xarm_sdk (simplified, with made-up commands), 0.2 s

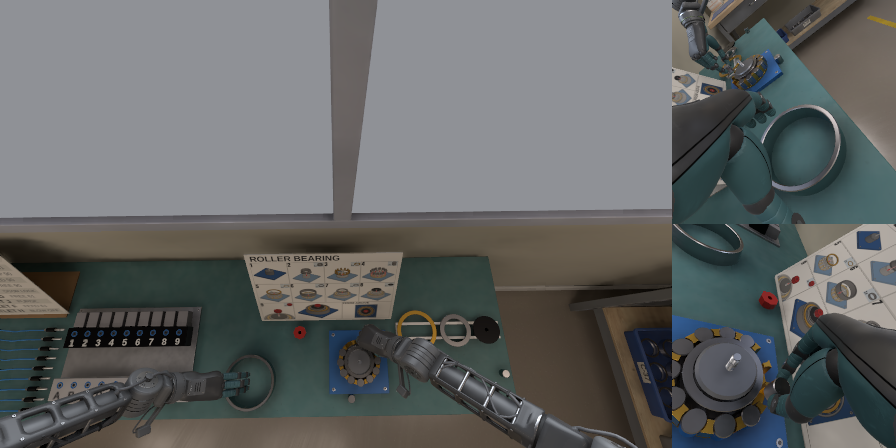R 209 -94 76, 0 1 -100, 46 89 1, 8, tips 16 29 124, 17 60 125, 7 45 63, -10 43 56. L 98 321 98, 0 0 -100, -2 100 0, 96, tips 15 30 113, 21 -123 113, 4 -123 114, -13 -124 111. Base. Head 0 69. Camera 216 0 1030, 36 0 -93, 0 -100 0
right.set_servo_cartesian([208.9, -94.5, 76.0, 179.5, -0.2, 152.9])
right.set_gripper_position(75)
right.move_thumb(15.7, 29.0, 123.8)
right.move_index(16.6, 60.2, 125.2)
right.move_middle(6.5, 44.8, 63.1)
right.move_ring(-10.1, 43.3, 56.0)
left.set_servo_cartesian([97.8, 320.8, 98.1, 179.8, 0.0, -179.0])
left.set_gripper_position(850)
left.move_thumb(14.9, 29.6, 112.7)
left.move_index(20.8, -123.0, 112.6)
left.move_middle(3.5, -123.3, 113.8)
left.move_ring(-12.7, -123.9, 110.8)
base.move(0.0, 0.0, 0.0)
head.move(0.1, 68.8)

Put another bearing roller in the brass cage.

right.set_servo_cartesian([207.9, -95.5, 73.0, 179.5, -0.2, 152.9])
right.set_gripper_position(0)
right.move_thumb(18.2, 46.0, 118.8)
right.move_index(18.6, 44.6, 119.3)
right.move_ring(-10.1, 43.6, 56.1)
left.set_servo_cartesian([97.9, 320.7, 98.1, 179.8, 0.0, -179.0])
left.move_thumb(14.9, 29.7, 112.6)
left.move_index(20.7, -123.2, 112.4)
